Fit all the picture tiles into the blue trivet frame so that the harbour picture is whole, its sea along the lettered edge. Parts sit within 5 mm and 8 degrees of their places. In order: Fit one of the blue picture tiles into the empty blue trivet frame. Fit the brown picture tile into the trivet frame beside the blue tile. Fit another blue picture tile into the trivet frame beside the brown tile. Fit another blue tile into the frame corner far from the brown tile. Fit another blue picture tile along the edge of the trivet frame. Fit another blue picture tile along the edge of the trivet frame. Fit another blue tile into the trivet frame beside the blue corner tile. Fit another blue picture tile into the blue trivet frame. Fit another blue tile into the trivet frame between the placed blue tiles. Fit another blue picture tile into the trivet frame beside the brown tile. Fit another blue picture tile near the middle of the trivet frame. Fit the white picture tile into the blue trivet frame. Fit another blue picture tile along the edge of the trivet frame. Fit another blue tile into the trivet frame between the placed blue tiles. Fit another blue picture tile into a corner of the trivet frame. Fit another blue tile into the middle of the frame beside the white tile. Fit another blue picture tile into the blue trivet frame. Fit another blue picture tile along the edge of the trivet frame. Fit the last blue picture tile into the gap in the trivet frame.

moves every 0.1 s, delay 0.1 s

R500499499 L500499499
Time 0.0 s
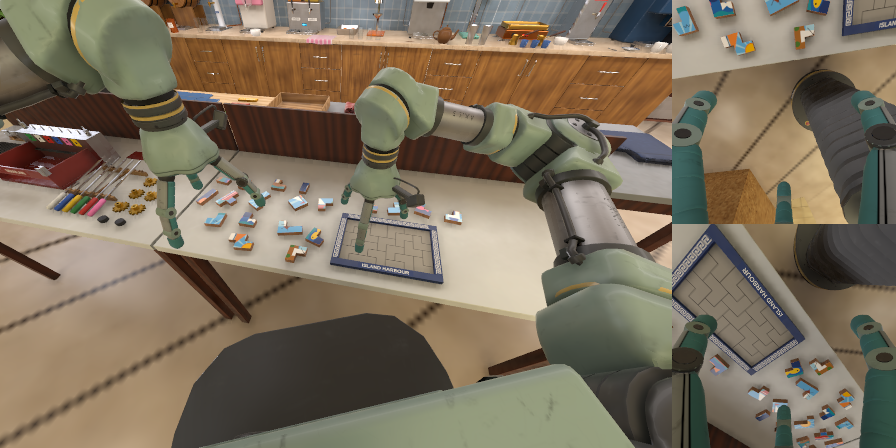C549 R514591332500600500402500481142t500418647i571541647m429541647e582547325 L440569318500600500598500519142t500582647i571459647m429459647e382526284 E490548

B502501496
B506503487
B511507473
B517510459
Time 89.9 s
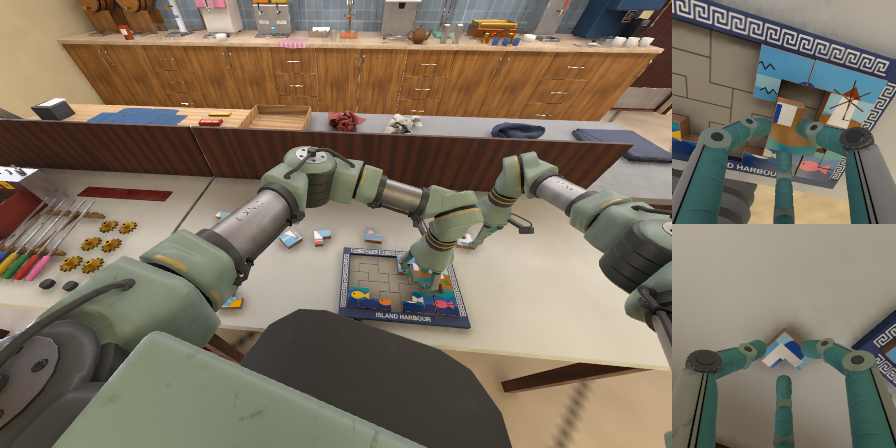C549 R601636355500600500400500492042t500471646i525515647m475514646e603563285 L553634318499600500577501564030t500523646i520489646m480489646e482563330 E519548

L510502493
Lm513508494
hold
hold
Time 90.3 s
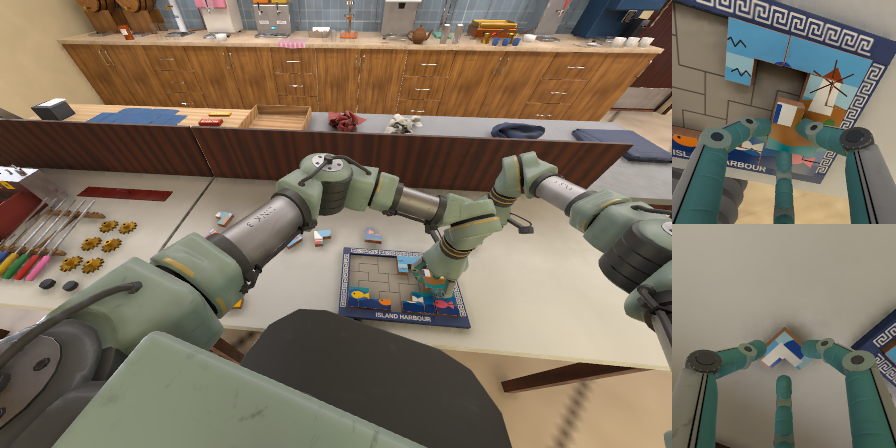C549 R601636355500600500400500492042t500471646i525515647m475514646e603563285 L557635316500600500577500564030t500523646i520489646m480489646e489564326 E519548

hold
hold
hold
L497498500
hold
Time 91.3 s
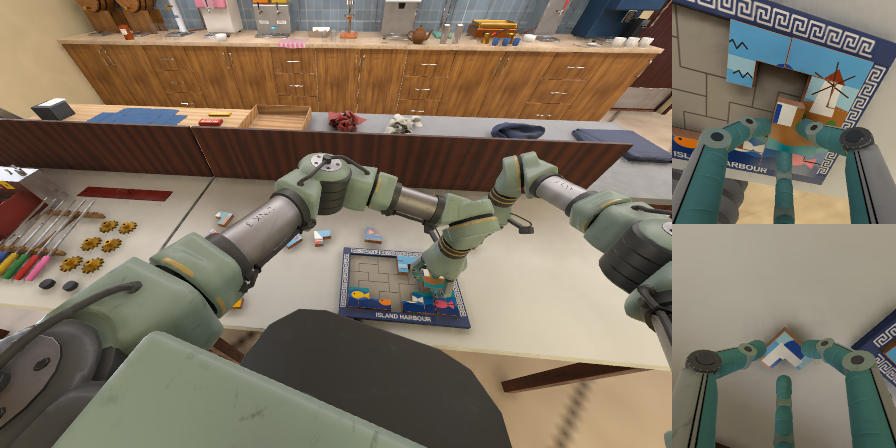C549 R601636355500600500400500492042t500471646i525515647m475514646e603563285 L557635316500600500577500564030t500523646i520489646m480489646e488564327 E519548

L497502498
L497504498501500499500
L498504499
L498503500
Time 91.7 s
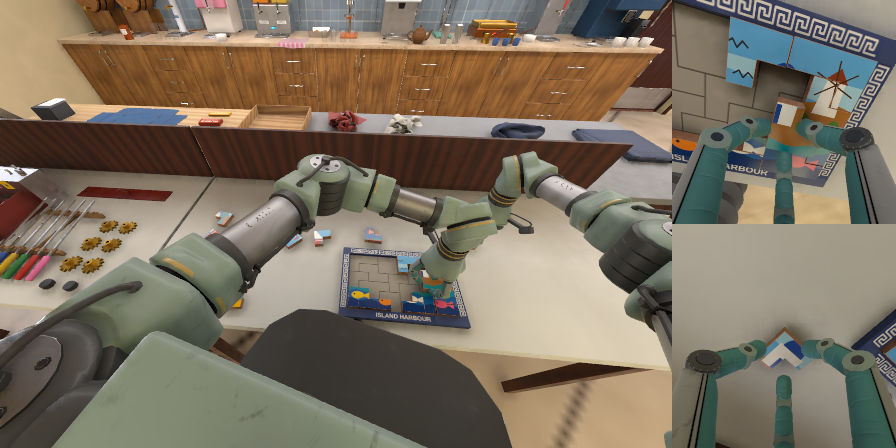C549 R601636355500600500400500492042t500471646i525515647m475514646e603563285 L557637316501600501577499564030t500523646i520489646m480489646e488565327 E519548

L499503499t500488495m512509494
L499501498
L500500497
L499499497
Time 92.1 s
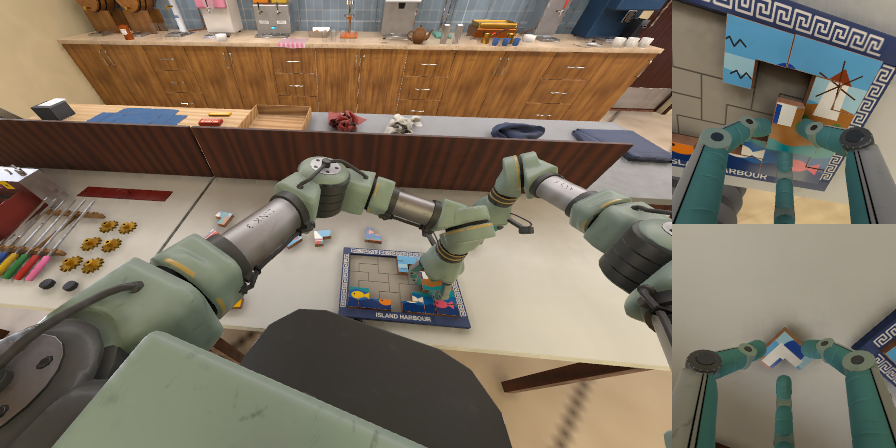C549 R601636355500600500400500492042t500471646i525515647m475514646e603563285 L557638316501600501577499564030t500523646i520489646m480489646e488566327 E519548

hold
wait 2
Lt500490496i489507495m510506495
Lt500496499i496503499m504502499
Lt500501500i501500500m499500500
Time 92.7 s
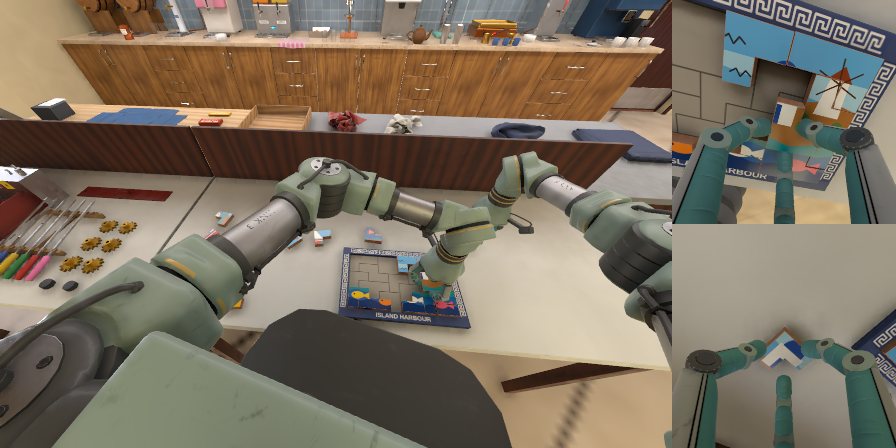C549 R601636355500600500400500492042t500471646i525515647m475514646e603563285 L557638315501600501577499564030t500523646i520489646m480489646e488566327 E519548

Lt500502500i502499500m498499500
Lt500503500i502499500m497499500
Lt500503500i503498500m497498500
hold
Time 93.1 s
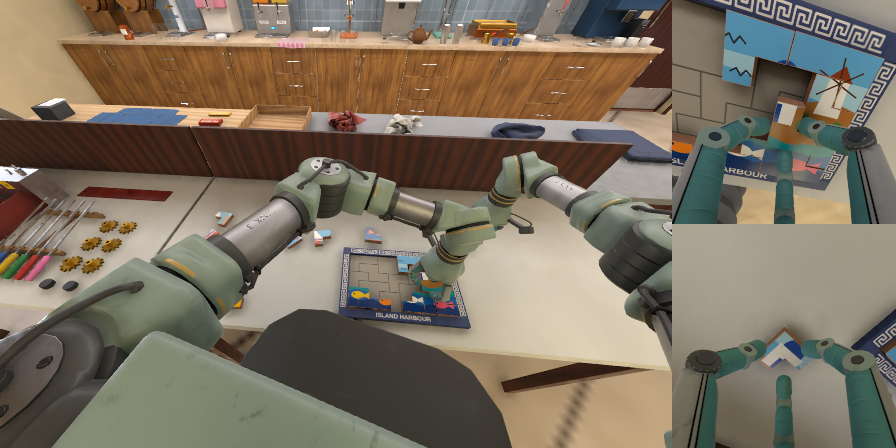C549 R601636355500600500400500492042t500471646i525515647m475514646e603563285 L557638315501600501577499564035t500526647i522488646m477488646e488566327 E519548

Lt500502500i503498500m498498500
hold
Lt500501500
hold
L499496499i500499500
L499492499
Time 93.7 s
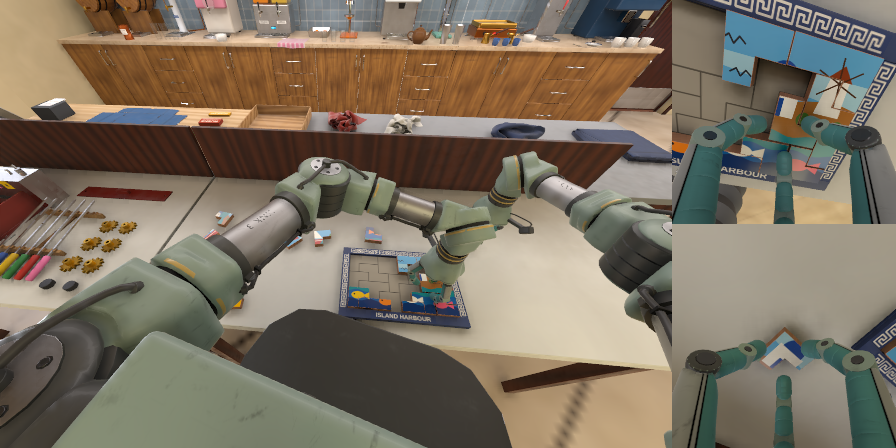C549 R601636355500600500400500492042t500471646i525515647m475514646e603563285 L557638315501600501577499564042t500529647i526486647m475486646e488566327 E519548

L497488500
L491486503501502500500
L471487512500506500500
L448490521500511500500
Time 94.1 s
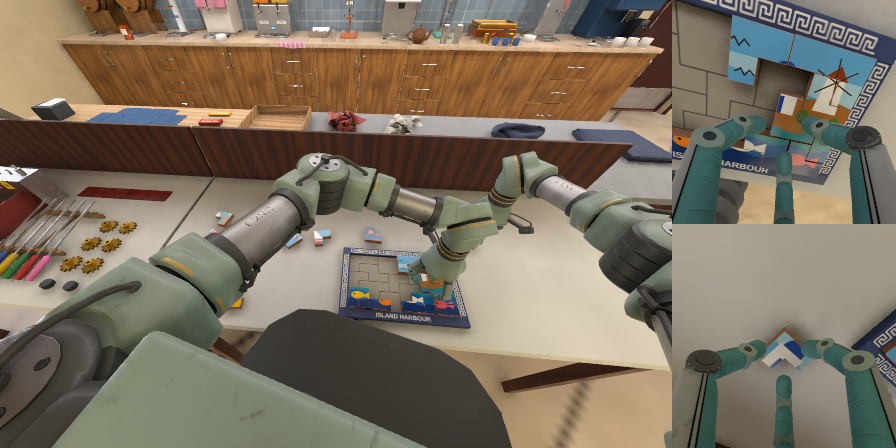C549 R601636355500600500400500492042t500471646i525515647m475514646e603563285 L556635316501600501577499564043t500529647i526485647m475486646e487564327 E519548

L429494530500515500500
L421497532500517500500
L419498533499518500500
L420499533499518501500
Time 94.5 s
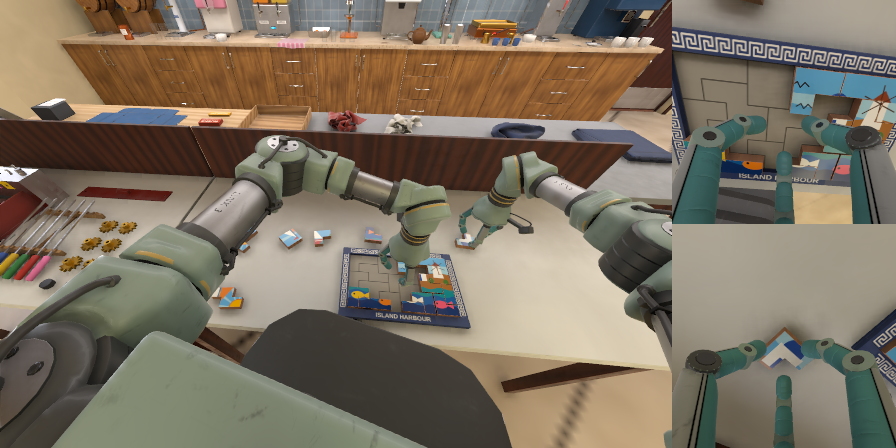C549 R601636355500600500400500492042t500471646i525515647m475514646e603563285 L534633325501600501586498551043t500529647i526485647m475486646e466559336 E519548

L420499533500518501500e421492504
Re495501504 L420499533500518501500
L420499533500518500500
L420497534500518501500
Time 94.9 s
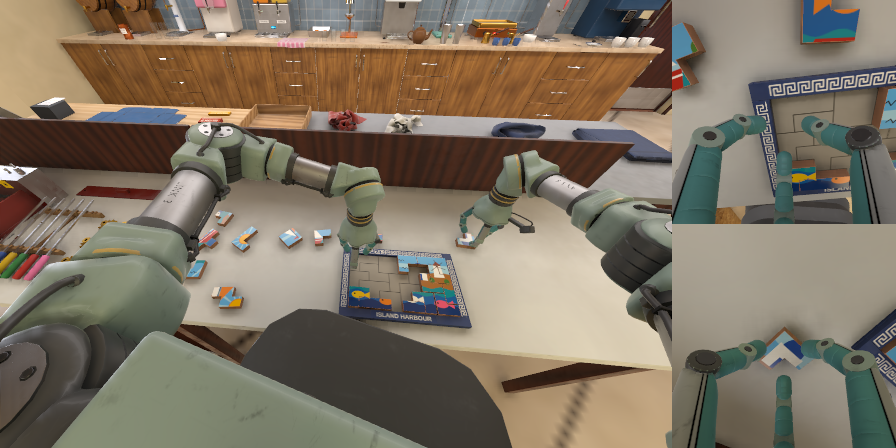C549 R601635355500600500400500492042t500471646i525515647m475514646e603562285 L506632337501600501596499530043t500529647i526485647m475486646e437555338 E519548

L420499533500518501500
L420499533500518501500
L421499533500518501500
L421499533500518500500
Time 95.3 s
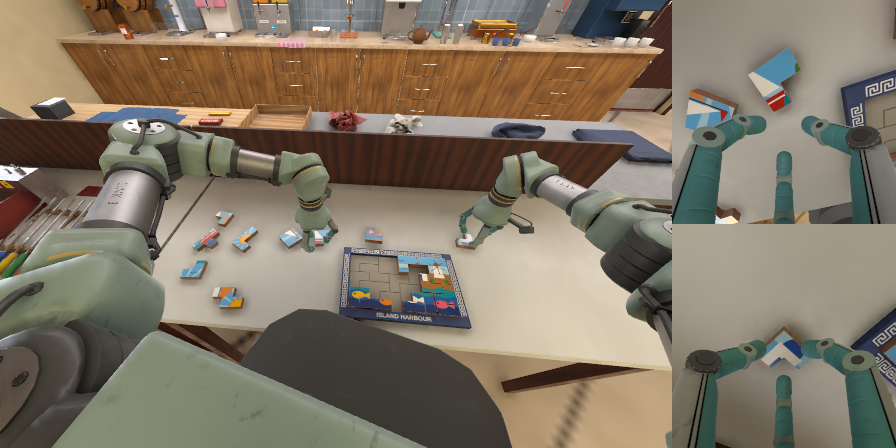C549 R601635355500600500400500492042t500471646i525515647m475514646e603562285 L477633349501600500600499508043t500529647i526485647m475486646e411551332 E519548

L421498533500518501500
L420498533500518501500
L421498533501518501500
L421499533501518500500
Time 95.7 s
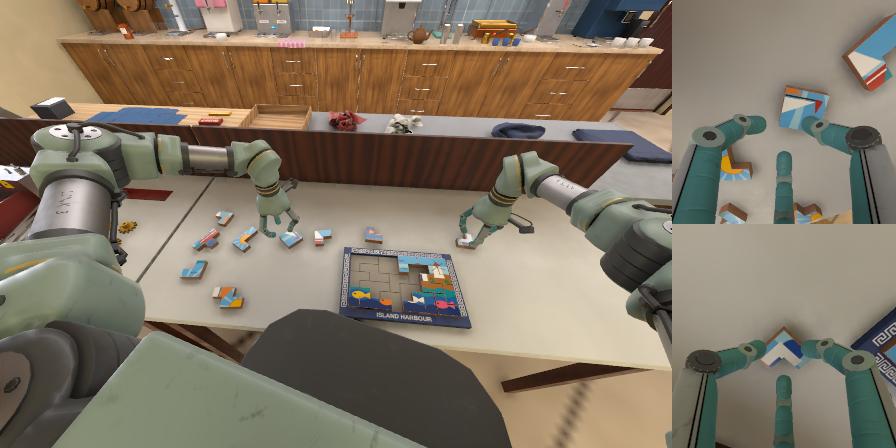C549 R601635355500600500400500492042t500471646i525515647m475514646e603562285 L448632362501600500599499485043t500529647i526485647m475486646e394549322 E519548

L422500533500518500500
L422501533500518501500
L426503530500518501500
L433504527501516501500
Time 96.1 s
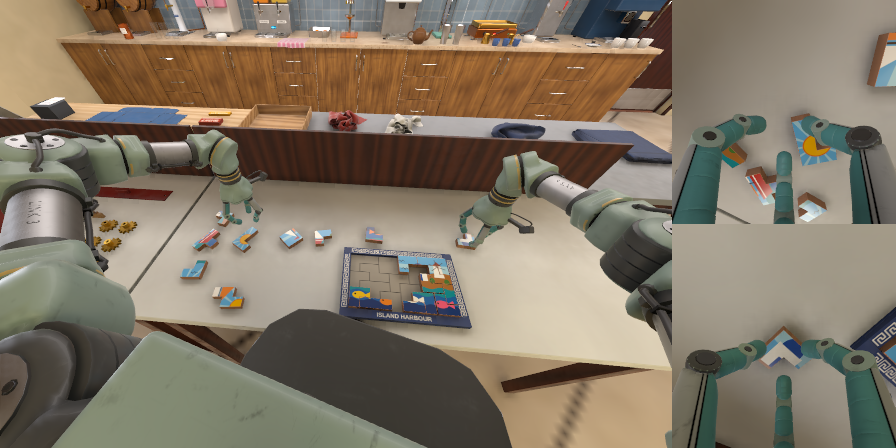C549 R602635355500600500400500492042t500471646i525515647m475514646e604562285 L419633374501600499593499464043t500529647i526485647m475486646e386550316 E519548

L451505519501512501500
L470504512501508501500
L487502505
hold
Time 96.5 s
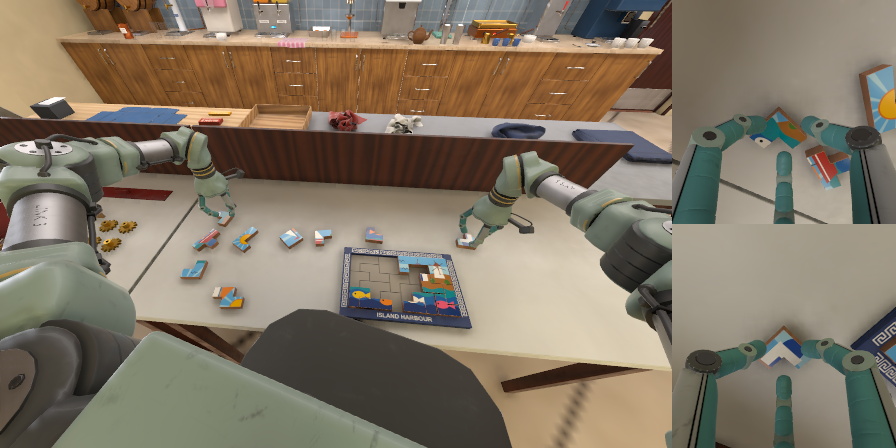C549 R602635355500600500400500492042t500471646i525515647m475514646e604562285 L399635382501600499587499450043t500529647i526485647m475486646e386553316 E519548

hold
hold
hold
hold
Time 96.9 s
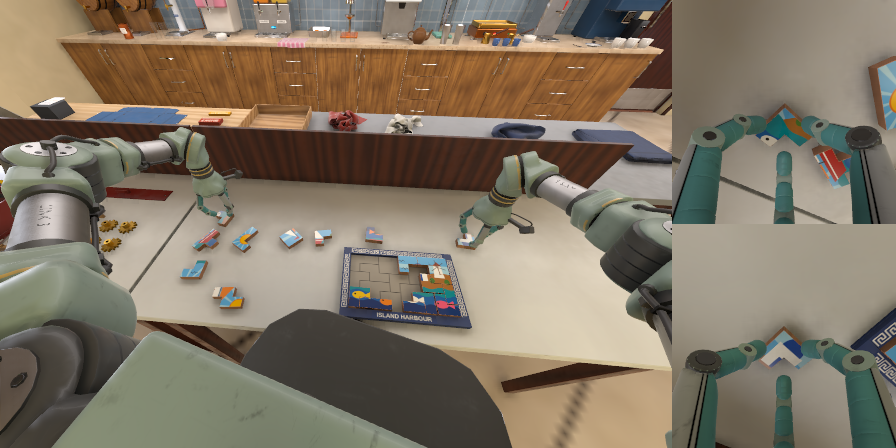C549 R602635355500600500400500492042t500471646i525515647m475514646e604562285 L398636383500600500586500449043t500529647i526485647m475486646e387553316 E519548

L502498498
L503498498
hold
hold
hold
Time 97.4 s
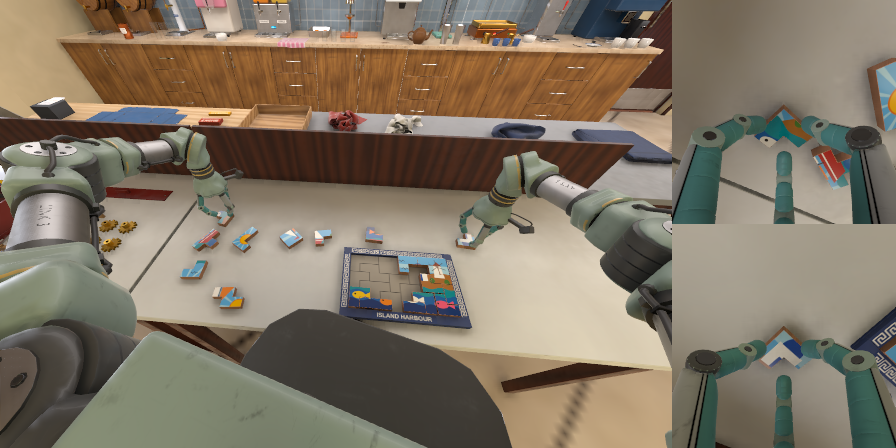C549 R602635355500600500400500492042t500471646i525515647m475514646e604562285 L398636383500600500586500449043t500529647i526485647m475486646e387553316 E519548

L500502498
L499506498
L499510498
L500511498
L501510498
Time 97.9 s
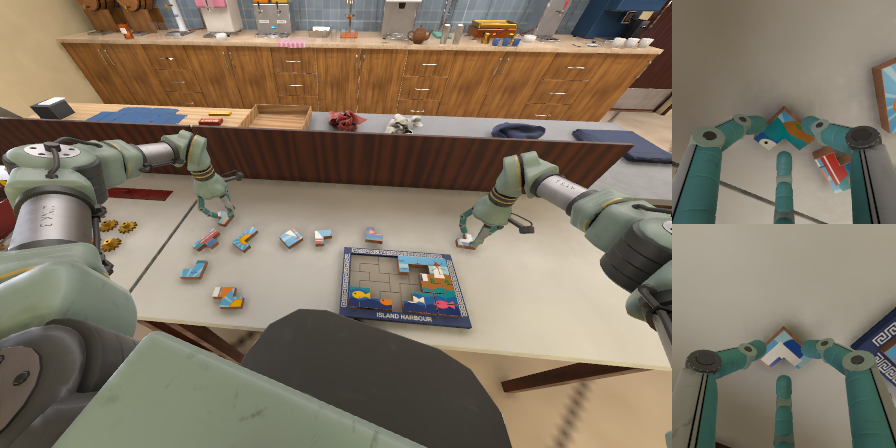C549 R602635355500600500400500492042t500471646i525515647m475514646e604562285 L398638383500600500586500449043t500529647i526485647m475486646e387554317 E519548

L501508498
L501504498
L500501498
hold
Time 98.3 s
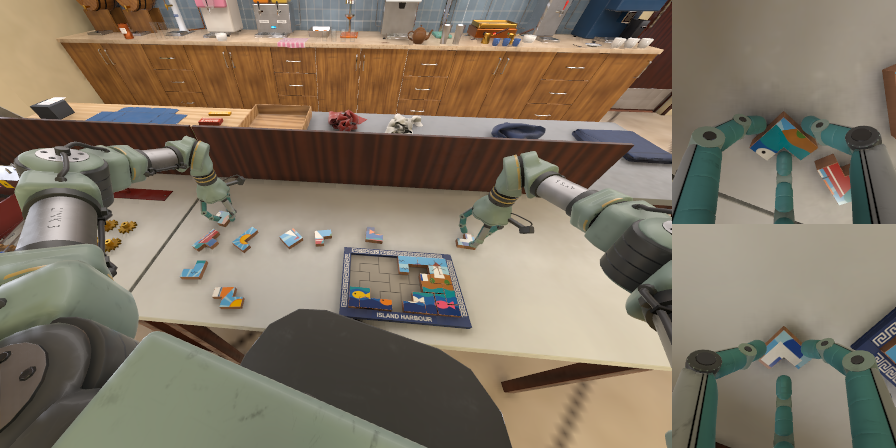C549 R602635355500600500400500492042t500471646i525515647m475514646e604562285 L398642382500600500586500449043t500529647i526485647m475486646e388556317 E519548

L500499498
hold
hold
Lt500495500i496503500m504502500
L501499499
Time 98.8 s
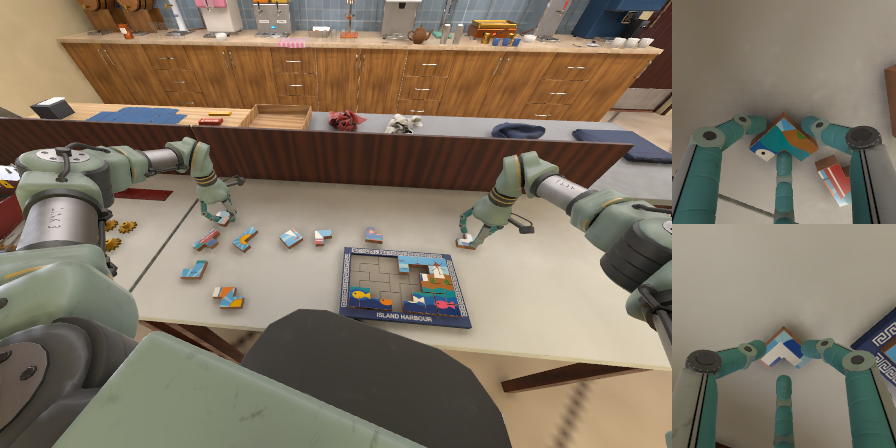C549 R602635355500600500400500492042t500471646i525515647m475514646e604562285 L398642382500600500586500449042t500529647i525485647m475486646e388556317 E519548

Lt500495500i496503500
Lt500495500i495502500m504502500
Lt500499500i495502500m504502500
Lt500497499i497502499m502501499
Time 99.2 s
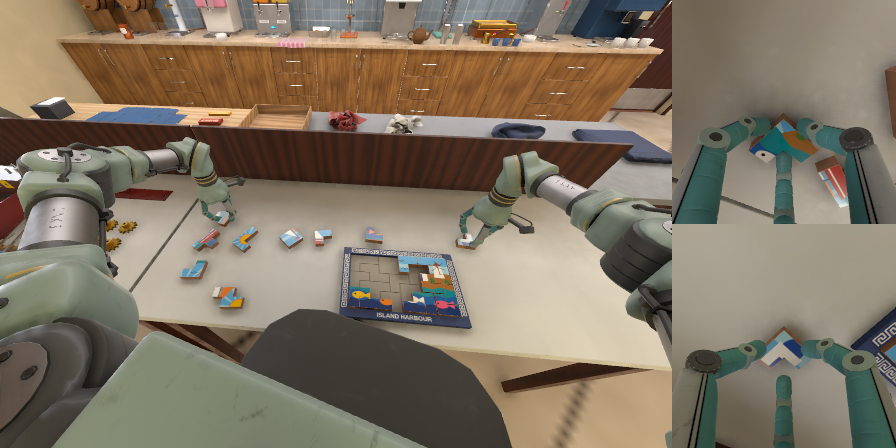C549 R602635355500600500400500492042t500471646i525515647m475514646e604562285 L398643383500600500586500449033t500524647i521488647m478487647e388556317 E519548

Lt500493497i492505496m508505496
Lt500488495i487508493m514508493
Lt500488495i485509493m515509493
hold
Li486508493
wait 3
L500494498
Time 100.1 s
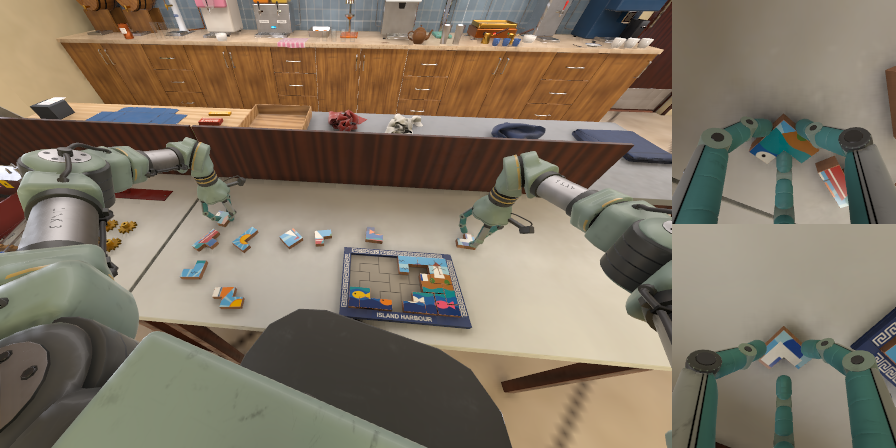C549 R602635355500600500400500492042t500471646i525515647m475514646e604562285 L398643383500600500586500449030t500523646i520489646m479488646e388556317 E519548

L500489498
L502482497
L505476497500499500500
L518475491500494500500
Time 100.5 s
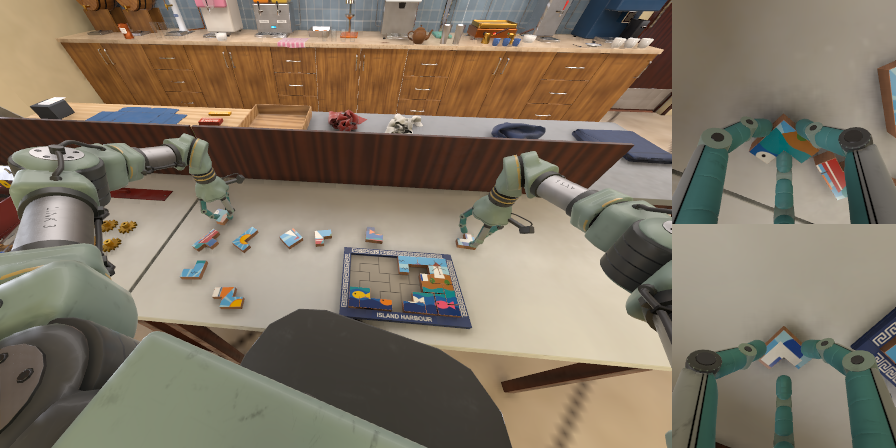C549 R602635355500600500400500492042t500471646i525515647m475514646e604562285 L398639382500600500586500449030t500523646i520489646m479488646e387555317 E519548

L539479481500487500500
L558486471500480500500e499489499
L569492466500476500500e504491503
L573496465500475500500
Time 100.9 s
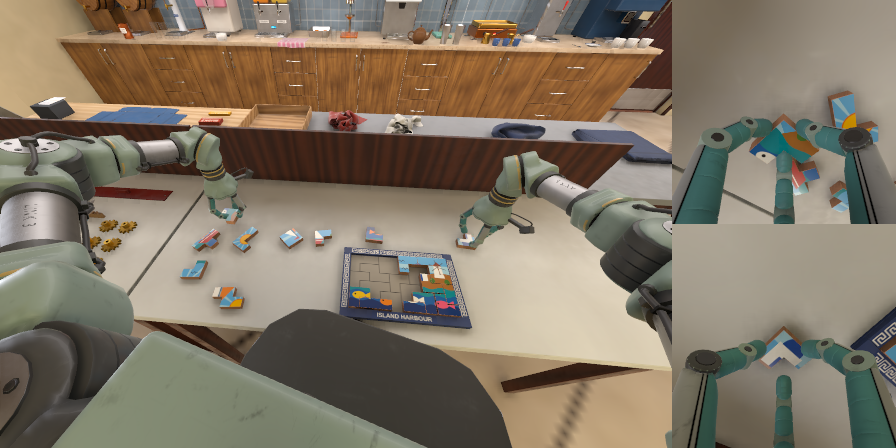C549 R602635355500600500400500492042t500471646i525515647m475514646e604562285 L413633376500600500593500464030t500523646i520489646m479488646e385551315 E519548

L574498465500474500500
L573498465500474499500
L573498464500474499500
L573499464499474499500
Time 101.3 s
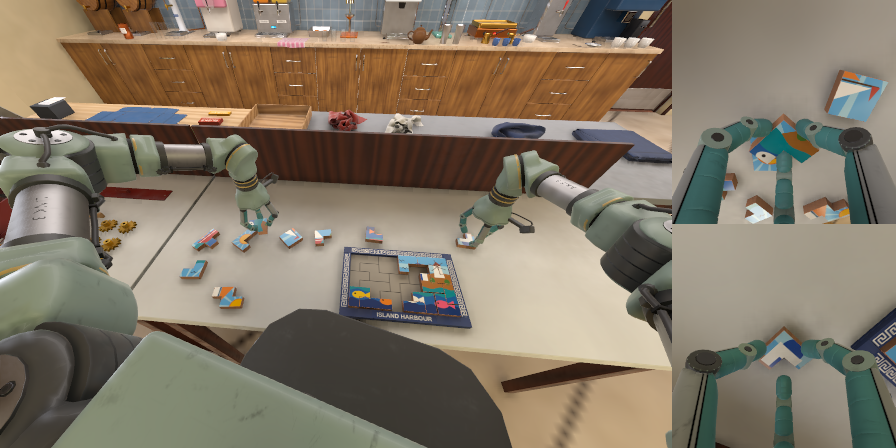C549 R602635355500600500400500492042t500471646i525515647m475514646e603562285 L439632364500600500600500495030t500523646i520489646m479489646e389549318 E519548

L573498465500474500500
L573499465500474500500
L573498465500474500500
L573499464499474499500
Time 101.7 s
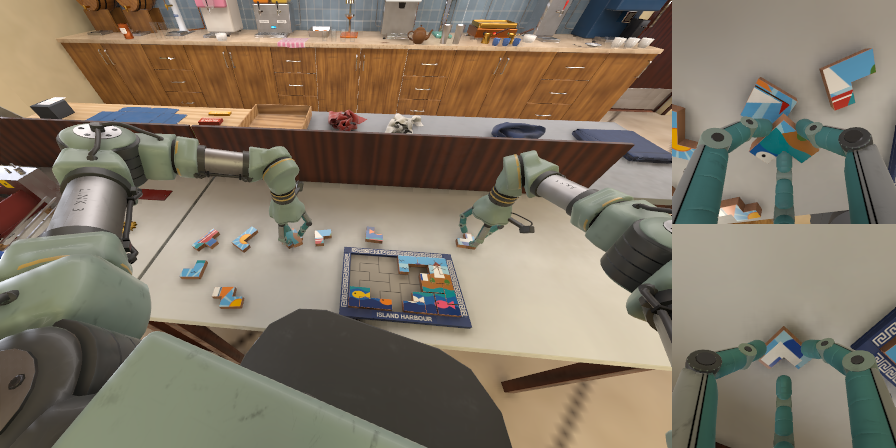C549 R601635355500600500400500492042t500471646i525515647m475514646e603562285 L465632352499600500596500527030t500523646i520489646m479489646e401551326 E519548

L573498464500474499500
L572498464500474499500
L572498465500474500500
L573498465500474500500
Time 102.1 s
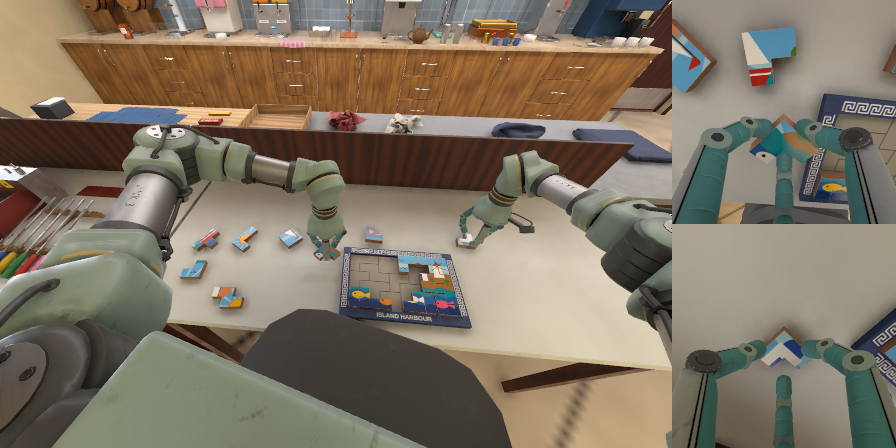C549 R601635355500600500400500492042t500471646i525515647m475514646e603562285 L492632339500600500583500556030t500523646i519489646m479489646e421555335 E519548

L573499465500474500500
L572499465500474499500
L571500465500474499500
L569501466500475499500
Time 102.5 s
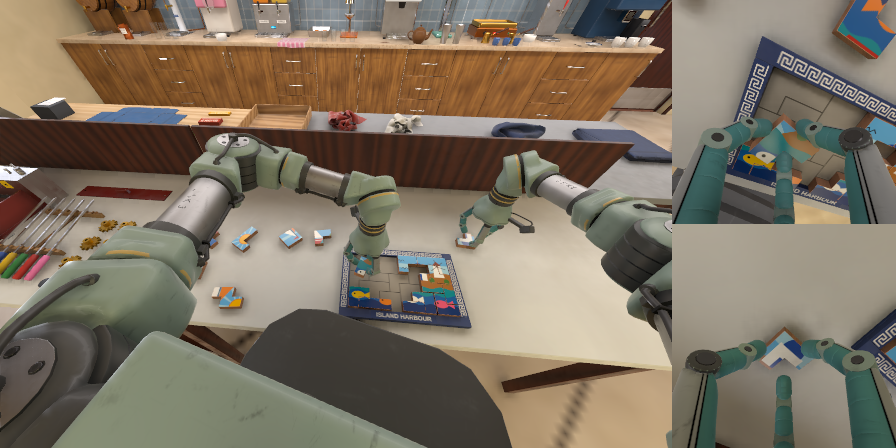C549 R601635355500600500400500492042t500471646i525515647m475514646e603562285 L518632327500600500561500579030t500523646i519489646m479489646e447560338 E519548

L565502468500477499500
L552503474500481500500
L534504482500487500500
L517503491
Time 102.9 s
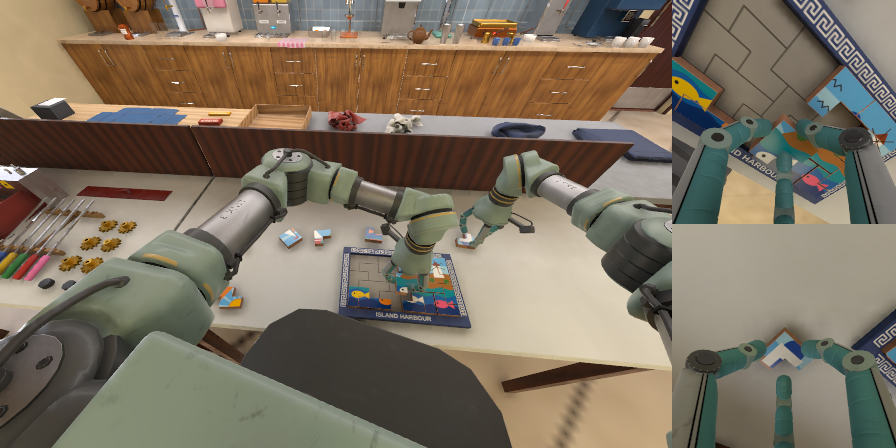C549 R601635355500600500400500492042t500471646i525515647m475514646e603562285 L540634317499600500537500593030t500523646i519489646m479489646e471565334 E519548

L505501497500498499500
L500499499
hold
hold
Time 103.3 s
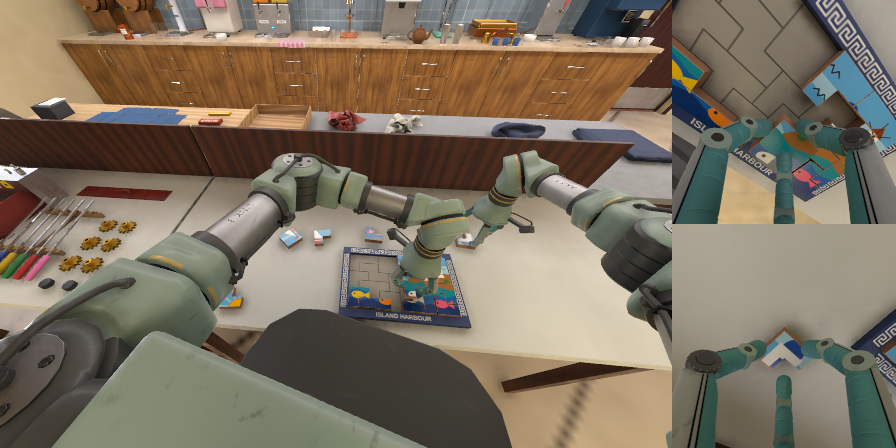C549 R601635355500600500400500492042t500471646i525515647m475514646e603562285 L543634315500600500534500594030t500523646i519489646m479489646e476567332 E519548

hold
hold
hold
L497499500
L496499500
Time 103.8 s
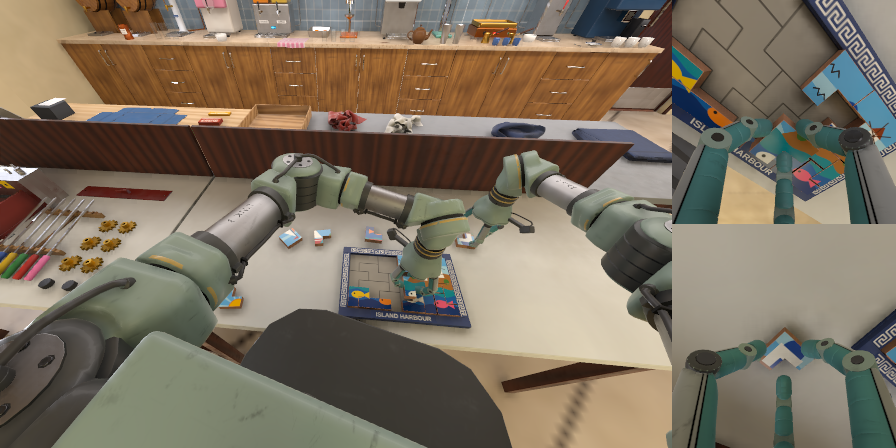C549 R601635355500600500400500492042t500471646i525515647m475514646e603562285 L543635315500600500534500594030t500523646i519489646m479489646e476567332 E519548

hold
hold
hold
R498502498 L498501500501501500500i487508493
R498506498 L498503501
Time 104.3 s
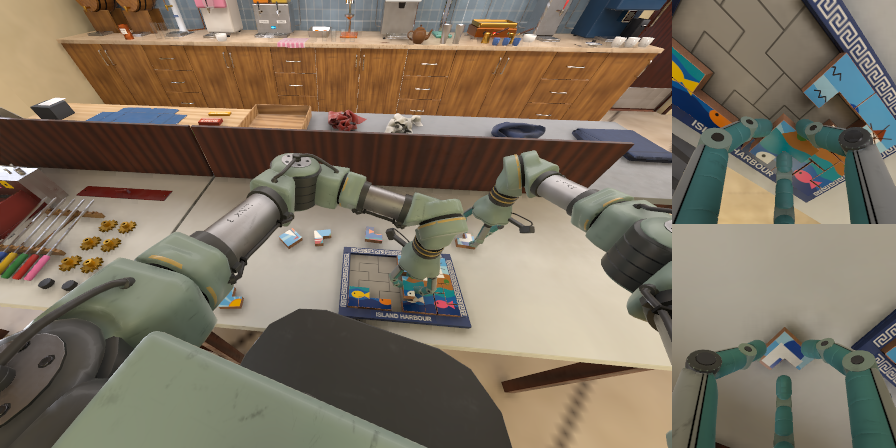C549 R601635355500600500400500492042t500471646i525515647m475514646e603562285 L543635315500600500534500594030t500523646i519489646m479489646e475567332 E519548

R498510498 L498504500501501499500
R498511498 L498504500
R498510498 L498504500
R498508498 L499503500
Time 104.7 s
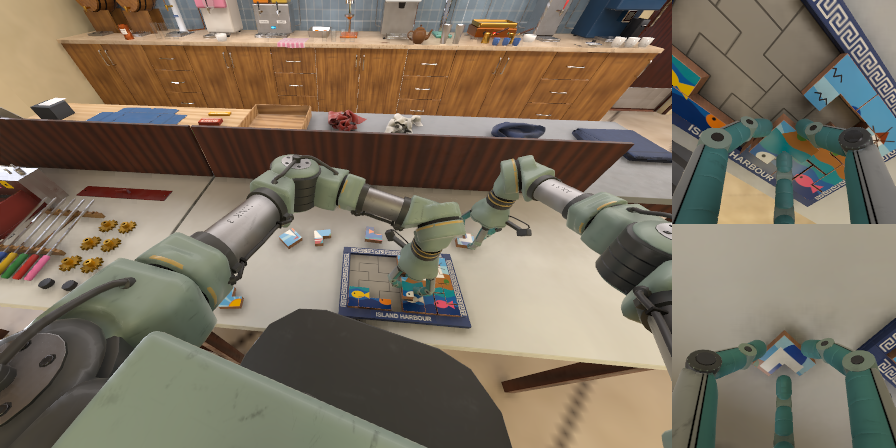C549 R601639355500600500400500492042t500471646i525515647m475514646e602564285 L542636316501600501535499594030t500523646i520489646m479489646e474568332 E519548

R499504498 L500501499
R499502498 L501500498
hold
hold
